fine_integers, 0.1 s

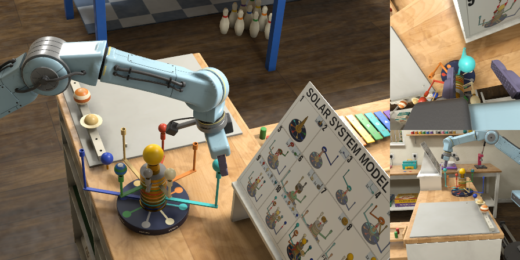R 716 -223 214, 22 2 -98, -16 -99 -5, 62. Base. Camera 239 -1226 1236, 29 70 -66, 94 -35 4
71573,-22253,21439,-30757,2517,-3340,6203,0,0,0

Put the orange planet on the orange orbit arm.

70604,-19838,24540,-30758,2652,-3329,6203,-1,2,0
